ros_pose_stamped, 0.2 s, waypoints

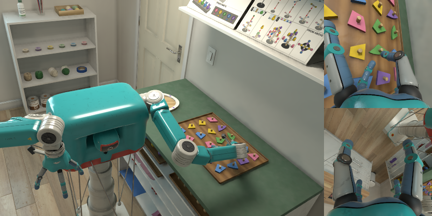R 341 -245 322, 0 0 -100, 0 100 0, 126, tips 0 -73 123, 72 0 123, 0 72 123, -72 0 123. L 276 640 69, -62 45 -64, -52 37 76, 21, tips 0 17 123, 96 0 109, 0 -17 123, -92 0 112. Base. Camera 1044 -319 1094, -69 44 -57, 48 87 9
right_pose: {position: {x: 0.3415, y: -0.2451, z: 0.3222}, orientation: {x: 0.001, y: -1.000, z: -0.002, w: 0.001}}
right_gripper: {position: 0.1261}
right_thumb: {thumb_x: 0.0000, thumb_y: -0.0726, thumb_z: 0.1232}
right_index: {index_x: 0.0724, index_y: 0.0000, index_z: 0.1233}
right_middle: {middle_x: 0.0000, middle_y: 0.0724, middle_z: 0.1233}
right_ring: {ring_x: -0.0724, ring_y: 0.0000, ring_z: 0.1233}
left_pose: {position: {x: 0.2757, y: 0.6398, z: 0.0692}, orientation: {x: 0.414, y: -0.807, z: -0.376, w: 0.192}}
left_gripper: {position: 0.0211}
left_thumb: {thumb_x: 0.0000, thumb_y: 0.0173, thumb_z: 0.1229}
left_index: {index_x: 0.0960, index_y: 0.0000, index_z: 0.1086}
left_middle: {middle_x: 0.0000, middle_y: -0.0172, middle_z: 0.1227}
left_ring: {ring_x: -0.0918, ring_y: 0.0000, ring_z: 0.1124}
base: {forward: 0.0000, left: 0.0000, turn_left: 0.000}

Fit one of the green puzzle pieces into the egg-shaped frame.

right_pose: {position: {x: 0.3412, y: -0.2448, z: 0.3225}, orientation: {x: 0.001, y: -1.000, z: -0.002, w: 0.001}}
right_index: {index_x: 0.0723, index_y: 0.0000, index_z: 0.1233}
right_middle: {middle_x: 0.0000, middle_y: 0.0723, middle_z: 0.1233}
right_ring: {ring_x: -0.0723, ring_y: 0.0000, ring_z: 0.1233}
left_pose: {position: {x: 0.2673, y: 0.6516, z: 0.0785}, orientation: {x: 0.431, y: -0.838, z: -0.297, w: 0.150}}
left_gripper: {position: 0.0213}
left_thumb: {thumb_x: 0.0000, thumb_y: 0.0174, thumb_z: 0.1229}
left_index: {index_x: 0.0961, index_y: 0.0000, index_z: 0.1085}
left_middle: {middle_x: 0.0000, middle_y: -0.0173, middle_z: 0.1227}
left_ring: {ring_x: -0.0960, ring_y: 0.0000, ring_z: 0.1082}
